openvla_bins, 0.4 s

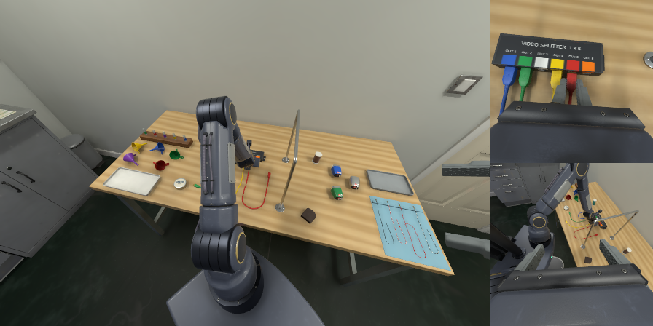R 299 55 243, -65 4 76, 50 -73 47, 110. L 35 -4 968, 15 6 99, 97 18 -16, 19. Camera 741, 0 -66 -75

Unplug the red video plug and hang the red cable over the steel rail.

128 129 127 128 128 128 255 131 106 93 133 130 162 0
